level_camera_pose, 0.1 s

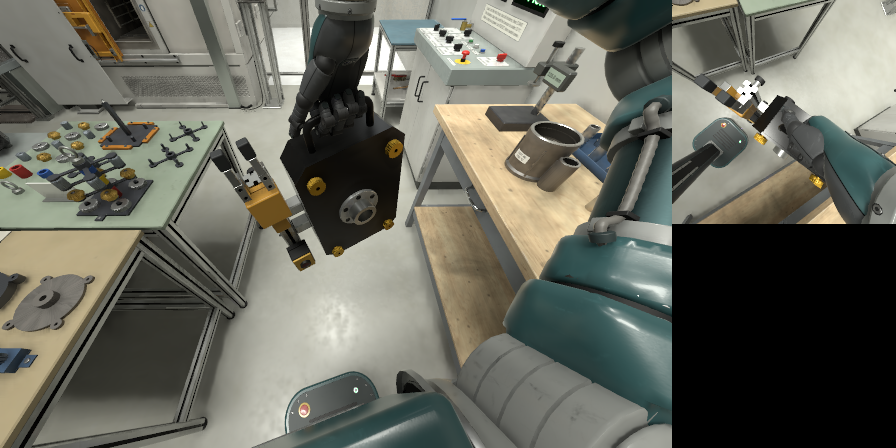R 7 181 265, 25 81 -54, -41 59 70, 0, tips 55 100 78, 23 51 64, 5 47 59, -12 45 56, -28 42 59. Base. Head -17 52. Camera 1420, 0 79 61, 100 0 0
R502545316525581446459559570000t500500500i500500500m500500500r500500500l500500500 B500500500 E500500

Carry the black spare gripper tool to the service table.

R501542316524585452458553574000i500500496m500501497r500501497l500500498 B499500499
